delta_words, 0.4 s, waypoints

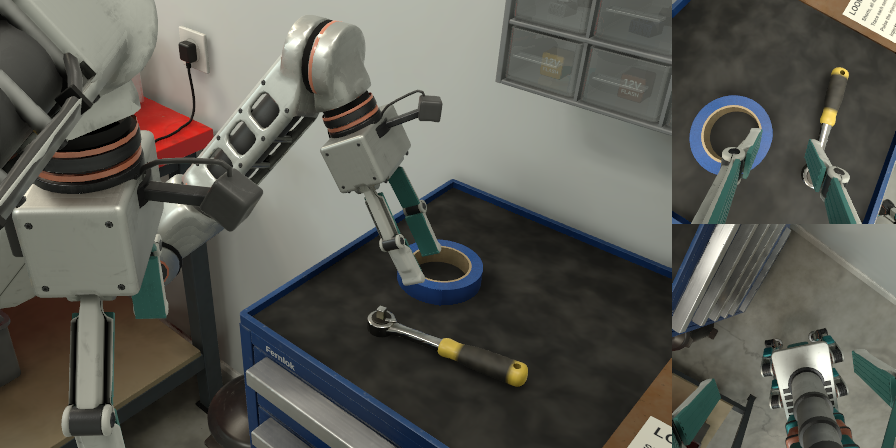R -143 384 372, 0 100 0, 4 0 -100, 144. L 101 522 725, 43 88 -19, -40 0 -92, 54. Camera 603, 0 55 84, 100 0 0

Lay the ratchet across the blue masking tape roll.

R right 0 open 1 L left 5 down 19 near 61 tipaway 3 cw 7 tipleft 5 open 6
